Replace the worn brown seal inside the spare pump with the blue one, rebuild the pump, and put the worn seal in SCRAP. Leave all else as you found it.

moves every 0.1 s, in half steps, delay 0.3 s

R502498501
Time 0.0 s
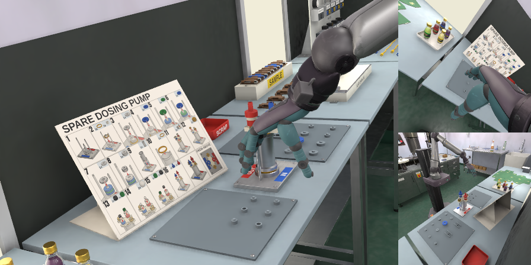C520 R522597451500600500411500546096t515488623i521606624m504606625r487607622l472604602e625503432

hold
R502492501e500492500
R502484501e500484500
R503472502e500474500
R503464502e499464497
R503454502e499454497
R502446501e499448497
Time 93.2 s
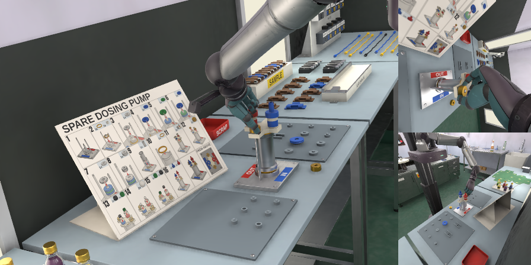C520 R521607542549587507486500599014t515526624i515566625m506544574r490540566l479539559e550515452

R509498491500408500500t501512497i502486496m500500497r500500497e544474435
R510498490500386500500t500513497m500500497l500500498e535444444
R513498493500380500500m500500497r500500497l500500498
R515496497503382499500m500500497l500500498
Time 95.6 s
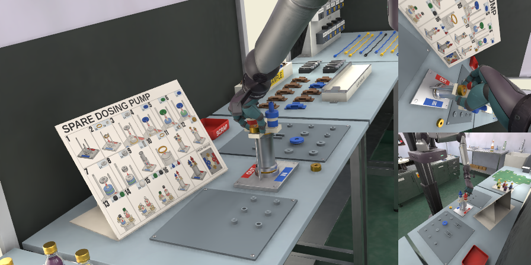C520 R522607542539587529439501579017t517524624i515568625m506543569r490540560l478540555e554508445

R504494505t501506499i501495499m500500499r500500499l500501499e478518536
R507496499501512498500t501512497i501490497m500500497r500500497l501500497e496506507
R506498497500480500500t501514496i501488496l501500497
R507498495500438500500i502487496m500500497r500500497l501501497
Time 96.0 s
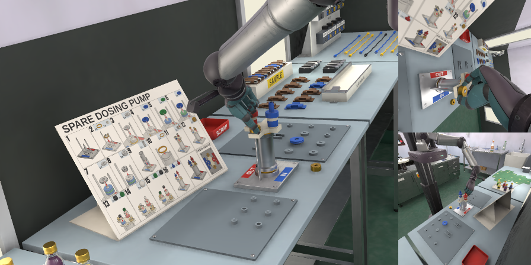C520 R521607543549587506488500599014t515526624i516566625m506543574r490540566l479539559e550516452

R509498491500402500500t500512497m500500497r500500497l501501497e541460438
R512498491500384500500i502487497m500500497e529434452
R513496493500382500500m500500497r500500497l500500498
R515496497503384499500
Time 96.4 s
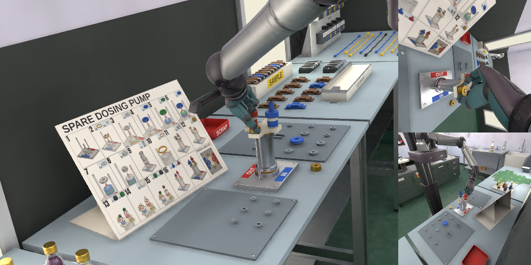C520 R521607542547587514471500596011t516528624i516565625m506543570r490540562l479540556e552515450

R514496499504384500500m500500497r500501497l500500498
R515496497504382502500
R514496499501376503500t497514496m500500497l500501499e434454633
R514498499497364501500e444508624
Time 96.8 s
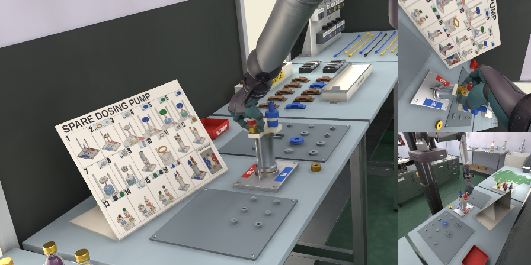C520 R522607542527586542415501553012t518527624i516564625m507543566r490540558l479540553e549495451

R515500494496366500500t496514496m500501498r500501499l500501499
R517500493493396501500
R515500494495434502500
Rt496514496m500501500r499501499l500501500
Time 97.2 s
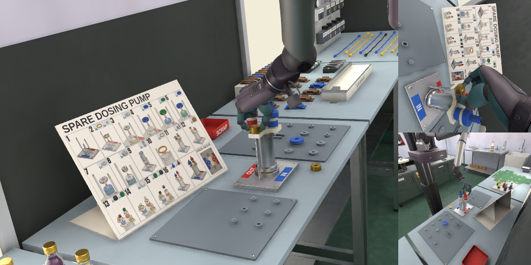C520 R522607543498585552400501495012t519526624i516563625m507544564r490541557l478541552e541490466

hold
R505498498498494499500
Rt500512497i502487496
hold
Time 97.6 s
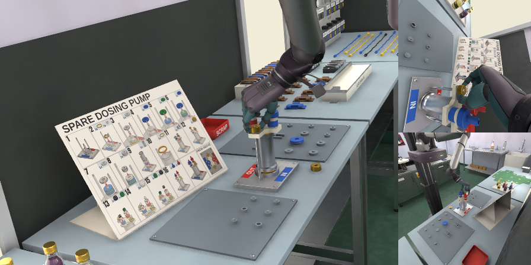C520 R522607542479587546409500459012t515528624i516565625m507545563r490542556l478542551e537497477

hold
R504498497500516500500t500511498i502489497
R499498497500538500500t500504499i501495499
R494496499502578501500t500499500i500501500e522452448
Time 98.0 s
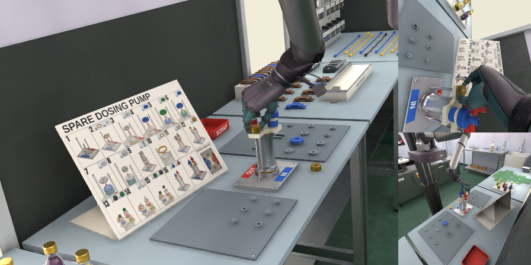C520 R522607542479587545409500458012t515528624i516565625m507545563r490543556l478542551e537497477

R491496500502614501500t500497500i499503500
R491496500500628500500i500503500
R496498495498626499500i500503500e559502375
R498502495497618501500
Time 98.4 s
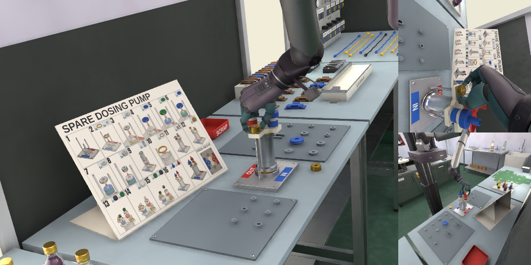C520 R522607543491586550402500482015t515526624i516566625m507545563r490543556l478542551e538493474

R496504491497610501500
R491502491496604503500i500501500m500499504r500498502l500499501e580638387
R487500491496604503500t501505500i500496500m500498512r501498510l501497509e548620446
R490496501499616502500i499496500l501497508e505592507
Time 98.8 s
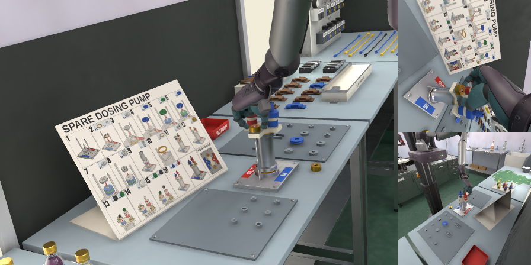C520 R523607544528586542417500555018t514524624i516569625m507545563r490543556l478542551e549496451

R496494511503624499500i499496500e472568551
R501494510504600497500t500503499i500497499m500501501
R503494506504562497500t501509498i501492498m500500497r499500498l500501498
R506496501501522498500t502515496i502488496r499500497l501500497
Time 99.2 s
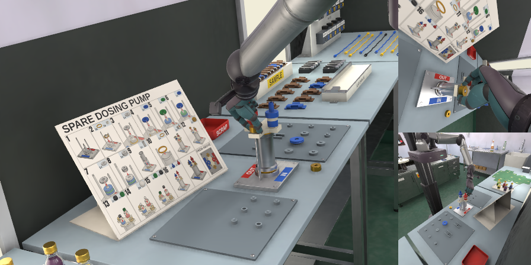C520 R521607542546587516464501593013t515527625i515567626m507543574r491540565l479539559e553513447

R505496498501492498500t502514496m500500497l501501497
R507496495500450500500t501510498i501491498m500500497r500500497l501501498
R508498493500412500500t500508498i501492498m500500497r500500497l501500498e540468440
R509498491500388500500t499509498i501491498m500500497l500500498e535446444
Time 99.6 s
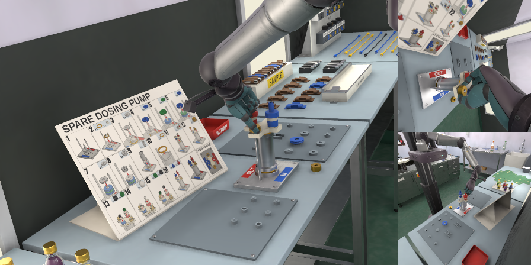C520 R521607542549587507487500599011t515528624i516566625m507543571r490540563l479539557e550516452

R511498492502382501500t499511497i501489497m500500497r500501497l500500498
R514496496502384501500t500513497i502487497m500500497l500500498
R514496499503384499500t499514496i502486496m500500497r500501497l500501498
R514496499502382501500m500500497l500501498
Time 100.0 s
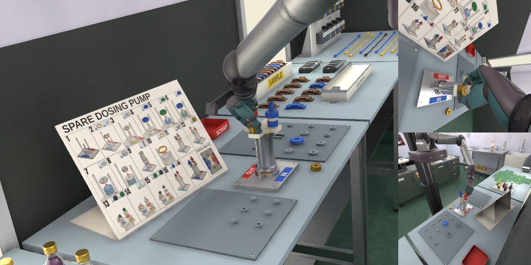C520 R522607542540587529439501579011t516528624i515566625m507543567r490541560l479540554e554508444

R513496498501376503500m500501498r500501498e432442634
R513496498498366504500t497514496l500501499
R514498496496364503500
R515500494495390502500
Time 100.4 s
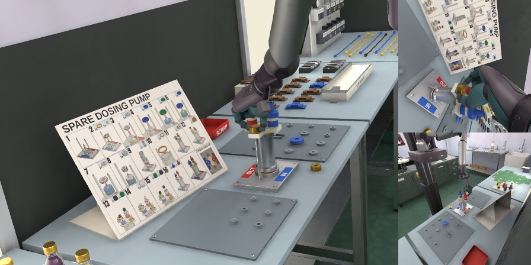C520 R522607543514586550404501526011t518528624i516564625m507544564r490542557l478541552e544490461

R514498496493430501500t496511498i501492498
R508498498496480500500t499503499i500497499
R501498498497526501500t502498500i501500500
R494498499500576500500t502496500i501502500e521452450
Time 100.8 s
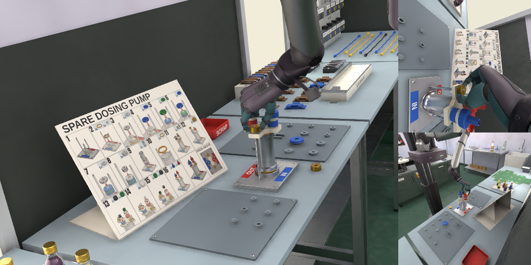C520 R522607542482586547406500465012t516528624i515565625m507544563r490542556l478542551e538496475

R490498501500612500500
R491498500500626500500t501498500
R496500498499624502500
R498500495497618501500
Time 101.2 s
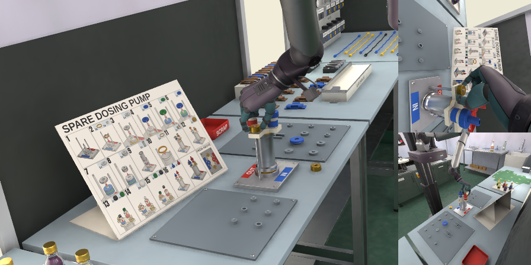C520 R522607543492586550401500484016t518524624i516567625m507544563r490542556l478542551e538493473

R498502492495610502500e587624356
R492502489495606502500t499500500i499501500m500499503r500499502l500499501e577638392
R489500492496606503500t497506500i499497500m499499511r500498510l501497509e543618451
R492494502502618501500e505592507
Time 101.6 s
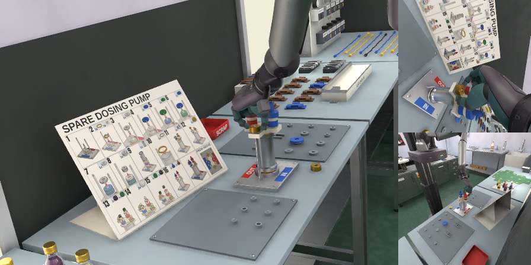C520 R523607544528586542417500556018t518523624i516568625m507544563r490542556l478542551e549496451

R496496511505622498500t498505500l501499506
R501496510504596497500t499502499i500496499r500500501
R503494506504558497500t501508498i501492498m500500498r500500498l500501498
R506494501501520498500t503514496i502487496m500500497r500500497l501500497
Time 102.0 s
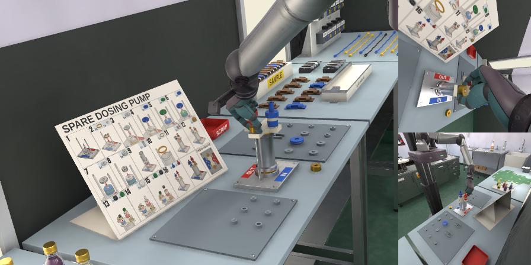C520 R521607542546587516466501594013t515527625i515567626m506543574r490540566l479539560e553513448

R507496499500488500500t502512497i501490497m500500497r500500497l501500497
R507498495500446500500t501508498i500493498m500500497r500500497l501500497
R508498490500408500500m500500497r500500497e544470435
R510498490500386500500t500509498i501492498m500500497r500500497l500500498e534444446
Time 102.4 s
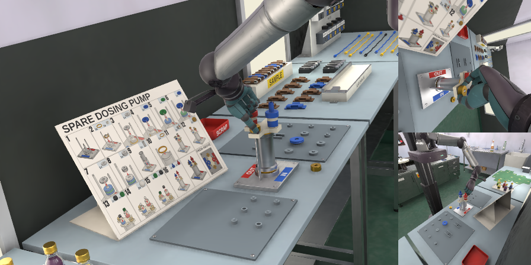C520 R521607542549587507487500599011t516528624i516565625m506543571r490540563l479539557e550515452

R513496493500380500500t500510498i502490498m500500497r500500497l500500498
R513496498503382499500t500511497i502487497m500500497l500500498
R514496499504380500500t500512497i502486496m500500497r500501498l500501498e433372598
R513496498504378502500t499514496m500500497r500501498e428404623
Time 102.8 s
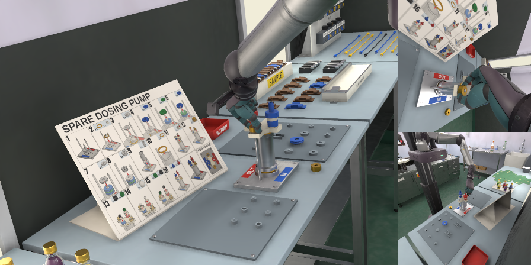C520 R522607542539587530438501578011t517528624i515566625m506543567r490540560l479539554e554507445

R514496496499372502500t497515496m500501498l500501499
R514496496496360503500t496514496r499501499l500501499
R516498495495366502500m500501499
R515498494495396502500
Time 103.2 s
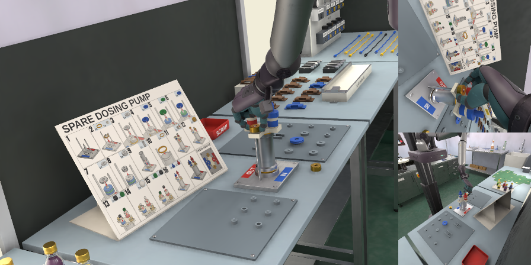C520 R522607543513585550403501523012t520527624i516564625m506544564r490541557l479540552e544491460

R513498493t497509498i501493498
R507498495495488502500t500501500i500498500
R500498496497534501500t501497500i500501500m500500501
R494496499499584502500t502496500i501502500
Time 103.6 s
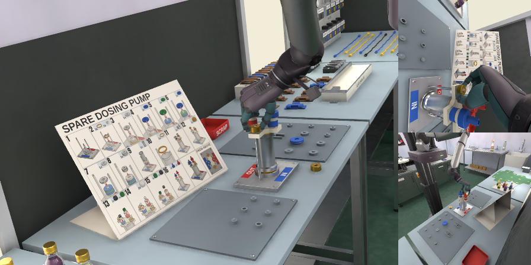C520 R522607542482586547407501464012t518528624i515565625m506545563r490541557l478541552e538496475

R491498500502618501500
R494498499500626500500i500501500e549476393
R497500496498622499500
R498500495497616501500
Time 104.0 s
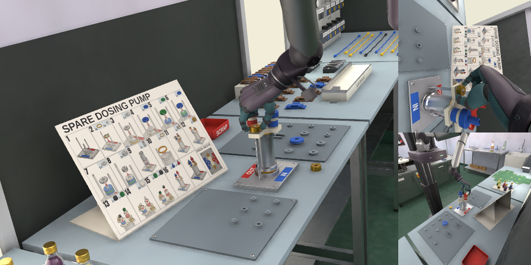C520 R522606543498586551400499496018t520523624i516567625m506545564r490541557l478541552e540490470

R493502492496610503500e589632362
R491502488496604503500t499500500i500501500m500499502r500500502l500500502e571634404
R489498494499606502500t495505500i499497500m500499511r500499509l501498508e536614463
R493496505502620501500m500499510e496590520
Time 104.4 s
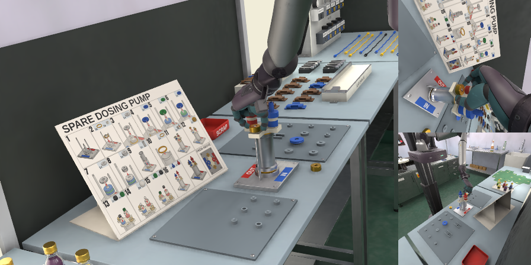C520 R523607544530586541419500559018t520523624i516567625m506545564r490541557l478541552e550498450

R498494512503620499500e466562559
R502494508504590497500i500498499e468542555
Rt501507498i501493498m500500499r500500499l500500499
R506496501501512498500t503513497i502488497m500500497r500500497l500500497
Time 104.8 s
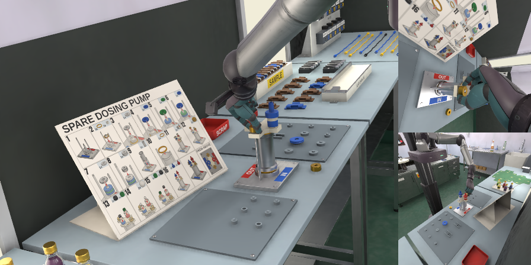C520 R521607542545587519461501592013t515526624i515566625m506543573r490540565l479539559e554511446

R506498497500480500500t503513496i502488497l501500497
R507498495500438500500t501509498i501491498m500500497r500500497
R509498491500402500500t500510497i501490497m500500497r500500497l501501498e542460436
R512498491500384500500t500511497i502488496m500500497l500500498e524430456
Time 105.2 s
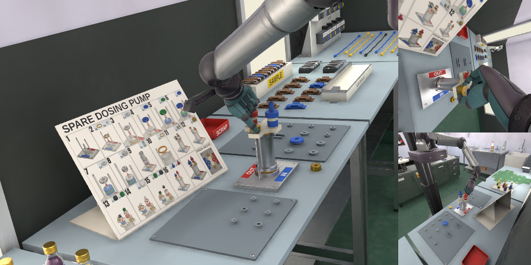C520 R521607542549587508485500599011t516528624i516565625m506543572r490540563l479539557e551516451

R513498493500382500500t500512497i502487496m500500497r500500497l500500498
R514498496502386501500m500500497l500500498
R514496499502384501500m500500497r500501497l500501498
R513496498502382501500m500500497l500501498
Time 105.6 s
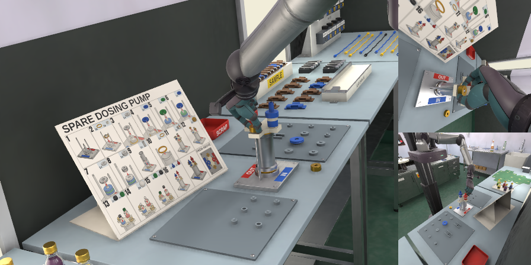C520 R522607542538587532435501576011t517528624i516565625m506543568r490540560l479539555e554506445

R513496498502372501500
R514498496499360502500t496513497i502489497m500501498r500501499l500501499
R516498495495368502500
R516500495493400501500
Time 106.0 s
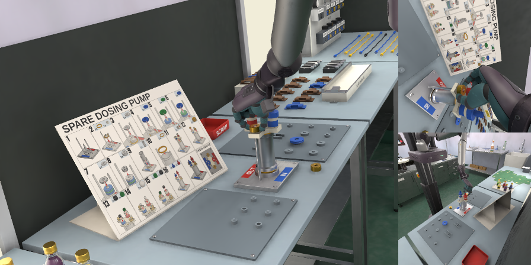C520 R522607543516586549405501530011t520527624i516564625m507543564r490541558l478540552e546492457

R514500496493440501500t495514496m500501499r500501499l500501499
R509500496496470500500
hold
R504498500
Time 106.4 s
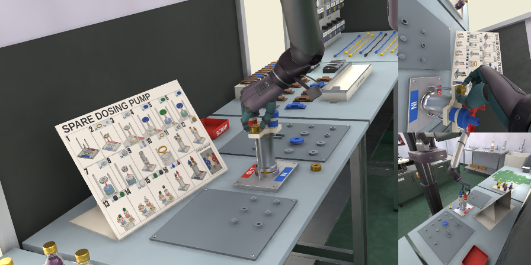C520 R522606542483586548406501466012t518528624i516565625m507544563r490542557l478541551e538494474

Rt500512496i501487496
hold
R504498500500502500500t500510497i501490497
R503498499500514500500t500504499i501496499
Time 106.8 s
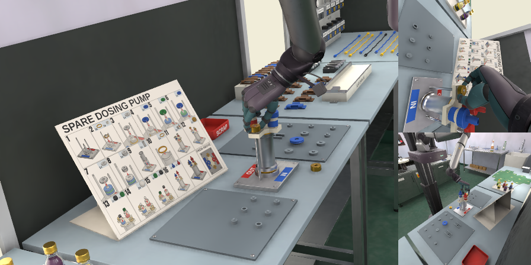C520 R523607542479587545409500458012t516528624i516565625m507545562r490542556l478542551e537496477

R498498499500534500500t500499500i501501500e509478475
R493496501502574501500t500497500i501503500
R490496501502610501500t500497500
R491498500502626501500i500502500e545464401
R496500495498626499500e556502380
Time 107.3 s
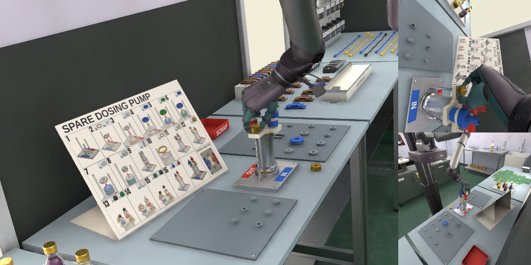C520 R522607542484587547405500468015t515526624i516567625m507545562r490542556l478542551e538493474

R497502494497618501500
R495502493496612500500
R491502491496606503500m500499504r500498502l500499501e583640381
R490500490496604503500t499504500i499497500m500498512r500498510l501497509e552622437
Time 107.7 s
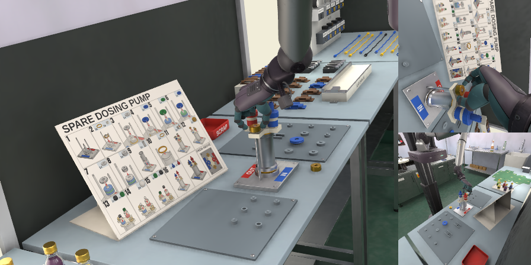C520 R522606544512586550403500524019t515523624i516569625m507545562r490542556l478542551e543489463

R491496500501614503500e514600496
R497494510503624499500t500504500i500496500e473572549
R500494512504604497500t501500500i500499500
R503494506504566497500t501505499i501495499m500501499r500500499l500500499
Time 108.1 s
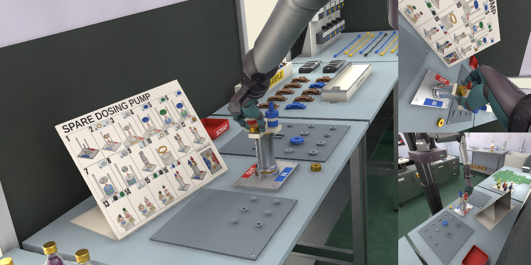C520 R522607542537587531434501575016t515525624i516568625m507544567r490540560l478540553e554506445

R505496503501526498500t501511497i501490497m500500497r500500497l501500497
R507496499501496498500t501512497i502489497m500500497
R507498495500454500500t501510497i501490497m500500497r500500497l501501497
R509498491500414500500t500511497i501489497m500500497r500500497e540470440
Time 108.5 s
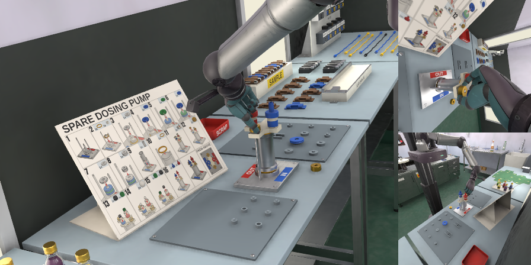C520 R521607542549587506488500599013t515527624i516566625m507544573r490540565l479539559e550516452

R510498490500388500500t499512497i501487496m500500497r500500497l500500498e536444442
R513496493500380500500m500500497r500500497l500500498e508412477
R515496497503382499500m500500497l500500498
R516494500504382500500m500500497r500501497l500501498e438370589
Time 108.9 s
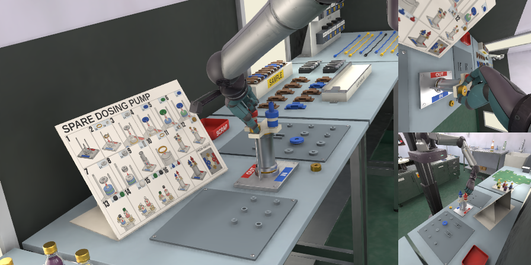C520 R521607542546587518462500593011t516528623i515565625m507543569r490540561l479540555e554511446

R516494500504380502500e428392620
R515496497501374503500t497513497i502489497m500501498l500501498e432440629
R513498493497362501500m500501498r499501499e437486636
R515500493496360500500e446528623
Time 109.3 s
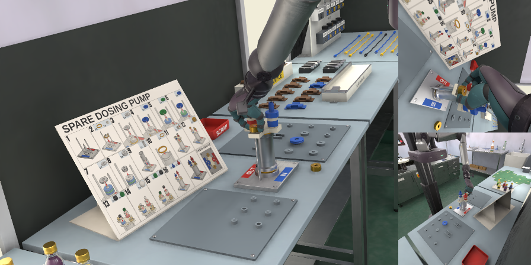C520 R522606543526586544414500551012t518527624i515564624m507544565r490541558l479540553e547493454

R517500493493388501500t495514496m500501499r500501499l500501499
R515500494493430501500t496510497i500493498l500501500
R509500496495480502500t499502499i500497499m500500501l500500501
R502498496499524502500t502497501i501500500m500499501r500499501l500499501
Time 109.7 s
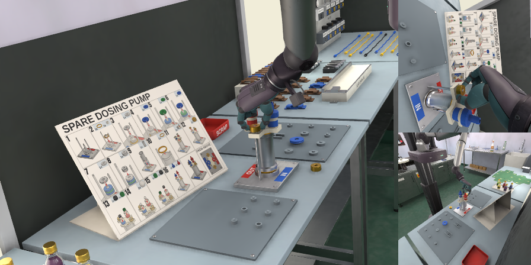C520 R522606543491586551402501480012t518527624i516563624m507545563r490542557l478541551e539494473

R494498499502574501500t502496501i501501500e521454450
R491498500502612501500
R492498498500626500500
R497498496497624501500
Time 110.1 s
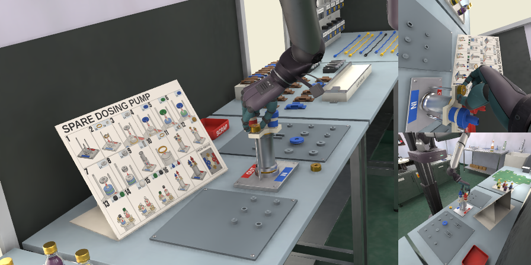C520 R522606542485587548404500471015t517525624i516566625m507544564r490542557l478541552e538492474

R498500495496616500500t500500499
R495502493495608502500t500501499e588626355
R491502488496602503500t499500500i500501500m500499504r500500502l501499502e580644386
R489500492499602502500t497504500i499498500m499499511r500499509l501498508e550624441
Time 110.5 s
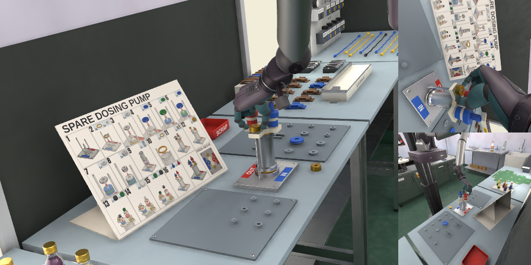C520 R522606544518586548407500536017t518523625i516566625m507544564r490541557l478541552e546491457

R492494502502614501500e506594506
R498496512503624499500t498505500i499502500
R503494511504600497500t499502500i500499500m500501501
R503494506504562497500t500507498i501493498m500501498r500500498l500501498
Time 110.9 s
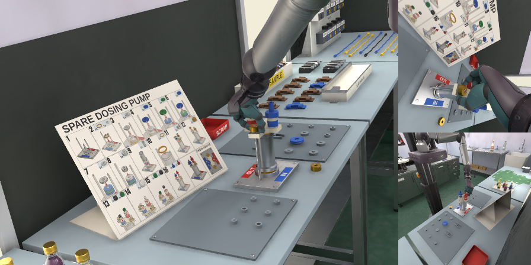C520 R521607542540587528442501581015t516525624i516567625m506543571r490540563l479539557e554510445

R504494500503522499500t502513496i502487497m500500497r500500497l501500497
R505496498500492500500t502513496m500500497l501500497
R507498495500450500500t501513497i501488497m500500497r500500497l501501497
R507498492498410499500m500500497r500500497l501500497e543474437
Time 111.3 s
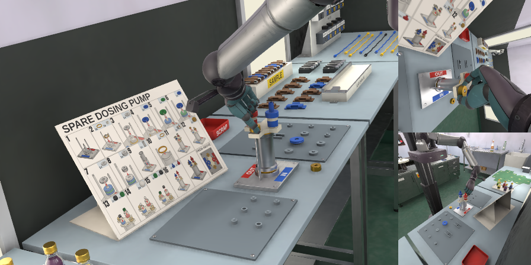C520 R521607542549587506488500599013t515527624i516566625m506544573r490540565l479539558e550516452

R509498491500388500500m500500497r500500497l500500498
R511496492500384500500m500500497r500500497l500500498
R514496496502386501500
R514496499502386501500i502487497m500500497r499501497l500501498
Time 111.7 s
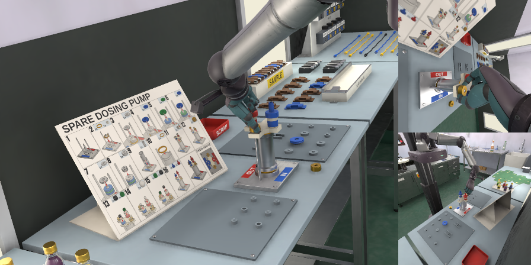C520 R522607542546587519460501592011t516529624i515566625m506544569r491540561l479539555e555512445

R513496498504384502500
R513496498501380503500t497513496m500500497e433436632
R513498498499368502500m500501498r500501499l500501499
R515498497495362502500
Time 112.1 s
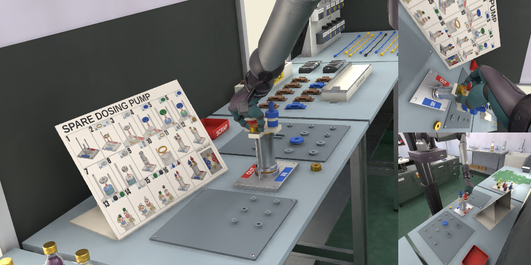C520 R522607542529587541418501557011t518528624i515565625m506544566r490540558l479540553e550497450

R516500495493388501500t495514496i501490496m500501499r500502499l500501499
R514500496493428501500t496511498i501493498
R509500496496478500500t499503499i500497499r500499500
R502498496497520501500t502498500i501500500m500499501l500499501e505486487
